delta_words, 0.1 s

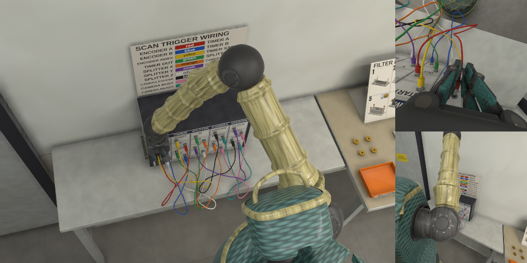R -99 1522 743, 1 100 1, -98 1 -22, 11. Base. Camera 1729, 3 87 49, 100 -3 0

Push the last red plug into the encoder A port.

R left 1 up 1 away 4 tipaway 0 close 11 B500500500
